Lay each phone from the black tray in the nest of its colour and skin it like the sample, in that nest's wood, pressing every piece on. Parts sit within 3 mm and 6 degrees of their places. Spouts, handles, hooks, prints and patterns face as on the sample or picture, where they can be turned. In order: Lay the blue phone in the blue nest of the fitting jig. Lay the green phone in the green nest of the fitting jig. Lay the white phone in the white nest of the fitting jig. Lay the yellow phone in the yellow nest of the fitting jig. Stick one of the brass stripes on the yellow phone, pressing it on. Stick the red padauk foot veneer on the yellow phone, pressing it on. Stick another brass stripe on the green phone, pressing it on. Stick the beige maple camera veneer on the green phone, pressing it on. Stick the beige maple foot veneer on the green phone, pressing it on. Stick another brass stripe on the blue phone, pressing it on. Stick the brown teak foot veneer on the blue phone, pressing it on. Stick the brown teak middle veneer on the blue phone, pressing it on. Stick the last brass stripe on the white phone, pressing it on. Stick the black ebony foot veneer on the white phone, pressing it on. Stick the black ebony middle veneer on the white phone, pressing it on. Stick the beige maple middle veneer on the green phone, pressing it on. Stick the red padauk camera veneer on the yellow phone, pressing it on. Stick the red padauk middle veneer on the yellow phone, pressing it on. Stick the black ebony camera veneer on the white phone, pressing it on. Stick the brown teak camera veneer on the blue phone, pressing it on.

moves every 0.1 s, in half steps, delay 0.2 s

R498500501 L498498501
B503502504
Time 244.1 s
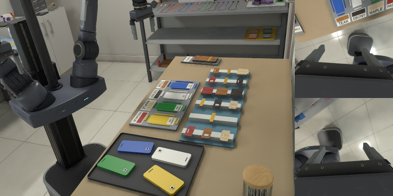C530 R352600492500600500429500430110e296549546 L481610597500600500429500430110e419549646

B512506513
R501498502 B525512525
B537518537
B545523547
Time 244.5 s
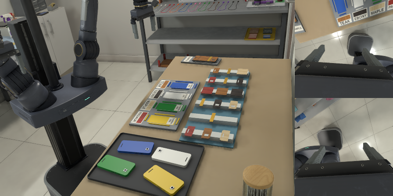C530 R357600492500600500430500428110e299549545 L483609599500600500430500428110e421549647

B552527555
B556530559
B557531561
B555529559
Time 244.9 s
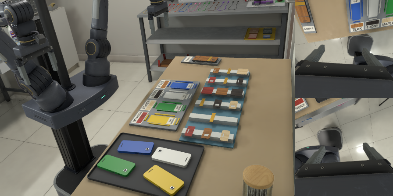C530 R400600487500600500443500418110e335549530 L507609614500600500443500418110e438549651

B550526553
B543522545
B534517536
B523511524
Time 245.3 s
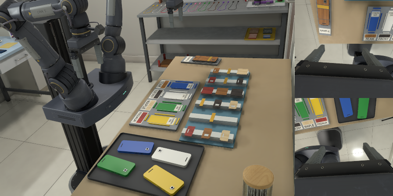C530 R437600489499600500455500411110e363549523 L525610630500600500455500411110e450549656

B511505512
hold
hold
hold
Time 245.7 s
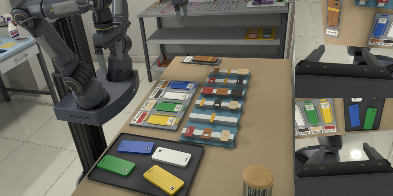C530 R452600492500600500461500408110e380549520 L531610637500600500461500408110e456549660

hold
hold
hold
hold
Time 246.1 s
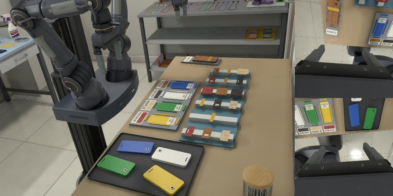C530 R452600491500600500461500408110e380549520 L531610637500600500460500408110e456549659

E493500
E471498
E439496
E409494
E396494
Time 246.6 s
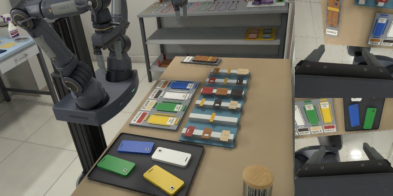C530 R452600491500600500461500408110e380549520 L531610637500600500460500408110e456549659

E403494
E430496
hold
hold
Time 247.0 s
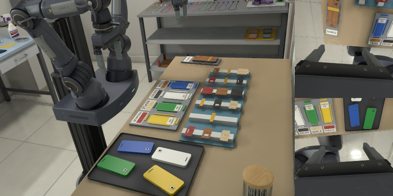C530 R452600491500600500461500408110e380549520 L531610637500600500460500408110e456549659

hold
hold
hold
hold
R500510493500498500465 L494506506
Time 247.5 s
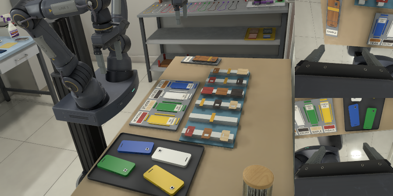C530 R452600491500600500461500408110e380549520 L531610637500600500460500408110e456549659

R504524485 L487516513
R510548469500498500500 L477530527
R516570456500496500500 L468542538
R518586444500496500500 L466546542
R520594441499496498500 L468544538500498500500
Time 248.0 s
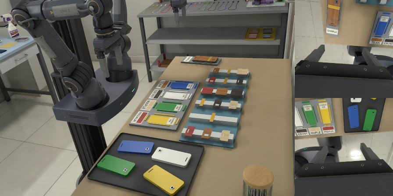C530 R454607487500600500462500408080e384549518 L528614641500600500460500408110e452549661

R521598442499494498500 L477532527
R520602448 L485518517
R517604454499496498500 L491506508
R513606462499494498500
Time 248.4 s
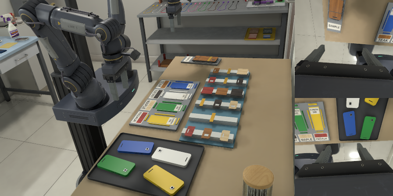C530 R458627475500600500466500406075e395549512 L523623648500600500461500408110e447548662

R510608469499494498500 L498500501
R508610476500496500500
R504602485499496498500
R502588492499496498500
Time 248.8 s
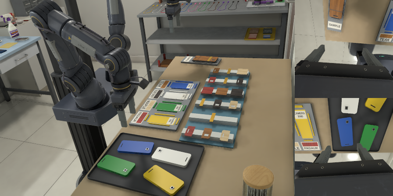C530 R461650467500600501469500405075e407553503 L522623648500600500461500408110e447548662

R499558498497496499500
R500534500
R498516501500498500500
hold
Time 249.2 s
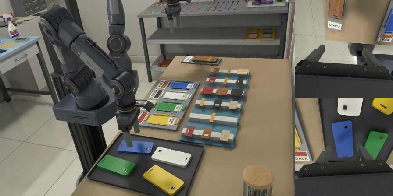C530 R462667465500600500472500404075e414556498 L522623648500600500461500408110e447548662

hold
hold
hold
hold
R498498501 L497498502
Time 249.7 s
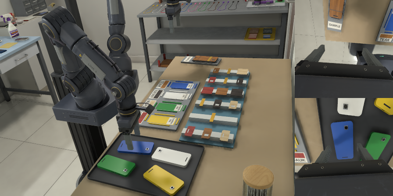C530 R462668465500600500472500404075e414557497 L522623648500600500461500408110e447548662

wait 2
R498498501
hold
R498500501
R498514501
R500528500
R500532500
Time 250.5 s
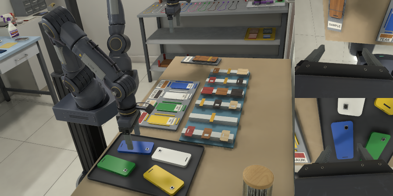C530 R462668465500600500472500404075e414557497 L522623649500600500461500408110e447548662

R498524501
R497514502
R498508501
hold
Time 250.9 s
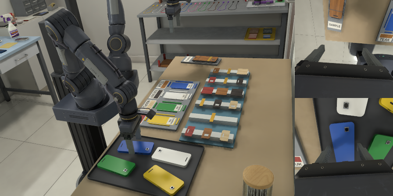C530 R462674465500600500472500404075e417559495 L522623649500600500461500408110e447548662

hold
R498498501499500498481
hold
R498498501500500500500
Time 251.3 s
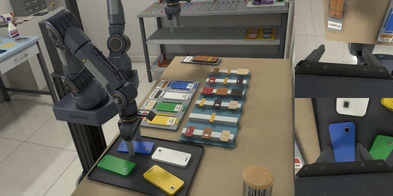C530 R462675465500600500472500404075e417559495 L522623649500600500461500408110e447548662

hold
hold
hold
R498496501
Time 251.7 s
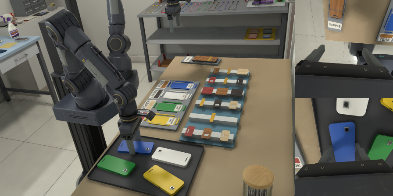C530 R462675465500600500472500404063e417559495 L522623649500600500461500408110e447548662

R498484501500500500491
R501470504
R507452517
R517444536
R532454565500502500500
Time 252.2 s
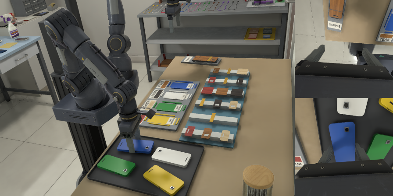C530 R462671466500600500472500404063e415557497 L522623648500600500461500408110e447548662

R544474591
R549490602500502500500
R553496607
R552498605500504500500
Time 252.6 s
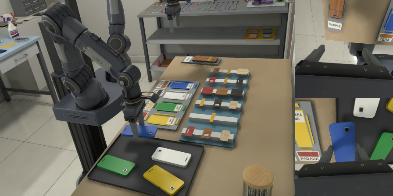C530 R470663481500600500471500404062e415554503 L522623649500600500461500408110e447548662

R554498608
R553498607502504499500
R551498603
R551498603502502499500
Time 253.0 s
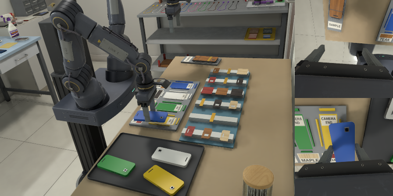C530 R481663503500600499469499405062e423554507 L522623649500600500461500408110e447548662

R552498605500504500500
R551498603
R551498608502502499500
R551498603502504499500
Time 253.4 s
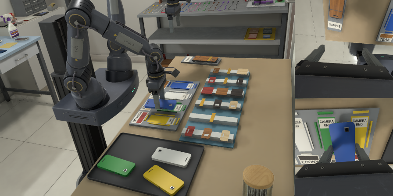C530 R493663525499600499466499406062e435555514 L522623649500600500461500408110e447548662

R552498605
R551498603
R551500603502502499500
R551500601502504499500e553528553
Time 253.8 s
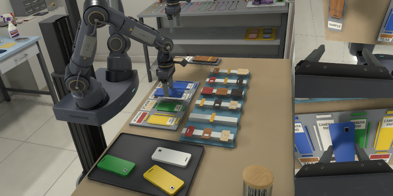C530 R504663547500600500464500407062e447558525 L522623649500600500461500408110e447548662

R550502599e553532556
R544512591499502498500e550534556
R534520571499502498500e541534550
R519524543
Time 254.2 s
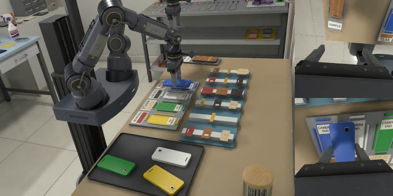C530 R515664568499600500463500407062e458565537 L522623649500600500461500408110e447548662

R508522519502502499500
R501512504
R499504498
hold
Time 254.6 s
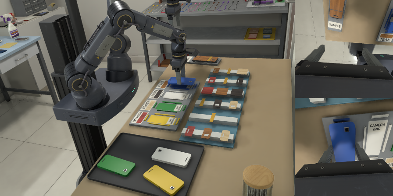C530 R519669577500600500461500408062e462569542 L522623649500600500461500408110e447548662

hold
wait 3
R496496498
hold
hold
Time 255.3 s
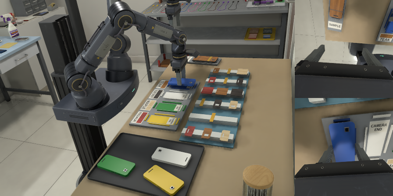C530 R519669576500600500461500408062e462569542 L522623649500600500461500408110e447548662

hold
R497506499
R497514499
R497518499
R499514498
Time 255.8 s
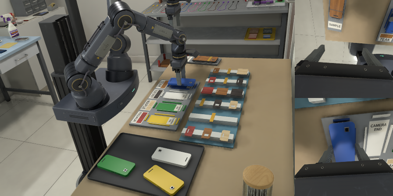C530 R519670576500600500461500408062e463569542 L522623649500600500461500408110e447548662

R499508498
R499504498
R497502499
R497502499500500500511
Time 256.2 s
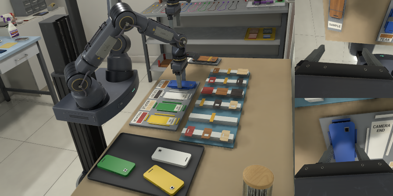C530 R519673576500600500461500408062e464570542 L522623649500600500461500408110e447548662

hold
hold
hold
hold
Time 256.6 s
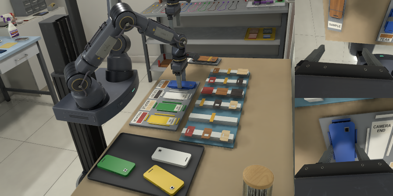C530 R519673576500600500461500408063e464570542 L522623649500600500461500408110e447548662

hold
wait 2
R496484498
R495468496
R487452480
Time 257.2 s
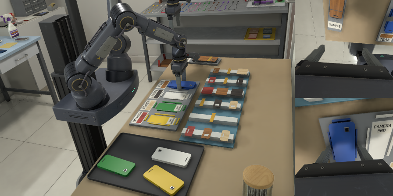C530 R519673576500600500461500408074e463570542 L522623649500600500461500408110e447548662

R474452457
R458464427500502500500
R446480406
R441492395500504500500
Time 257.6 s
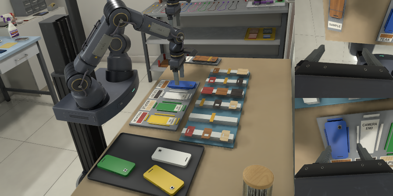C530 R514664568500600500461500408074e456563536 L522623649500600500461500408110e447548662

R441498395
R440498393
R439498396500502500500
R439498396500504500500
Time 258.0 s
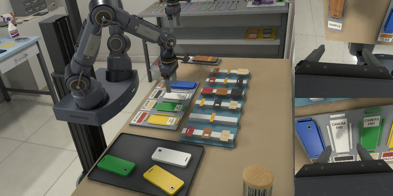C530 R502663546500600500459500409074e444557523 L522623649500600500461500408110e447548662

R441500398498504501500
R442500397498504501500
R443498398
R441498395500504500500
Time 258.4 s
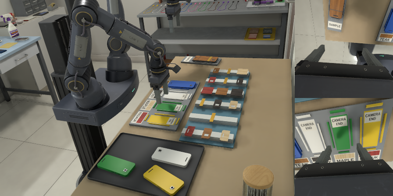C530 R490663525500600500457500410074e431554514 L522623649500600500461500408110e447548662

R439500396500504500500
R441500398498504501500
R441498398498504501500
R442498397
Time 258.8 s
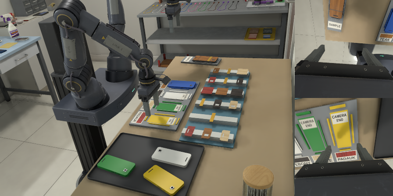C530 R478663503500600500454500411074e419552508 L522623649500600500461500408110e447548662

R443498398500504500500
R441500395
R442500399498504501500
R442498399498504501500
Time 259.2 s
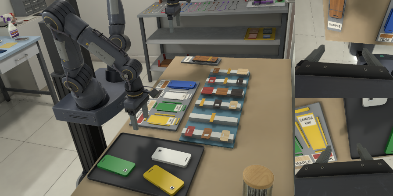C530 R466663481500600501452501412074e412553504 L522623649500600500461500408110e447548662

R439498396
R441500398500502500500
R442502399
R449508411500504500500
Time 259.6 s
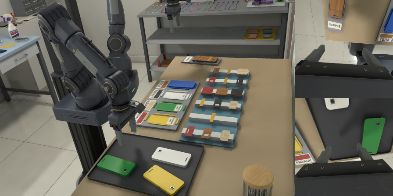C530 R454663459500600500450500413074e409555500 L522623649500600500461500408110e447548662

R459516429
R472520451497502499500
R487520480
R494512494
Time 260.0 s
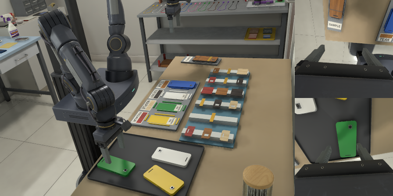C530 R445666444500600501449501414074e411558494 L522623648500600500461500408110e447548662

hold
R500498500500502500500
hold
R499498503
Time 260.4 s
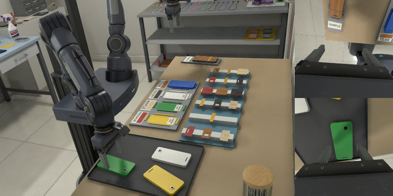C530 R445668443500600500448500414074e411559493 L522623649500600500461500408110e447548662

R499500503
R499512503
R502526503
R499532503
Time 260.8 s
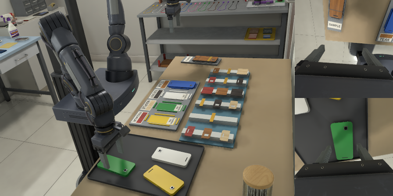C530 R445669443500600500448500415074e412560493 L522623649500600500461500408110e447548662

R498524501
R498514501
R499508503
hold
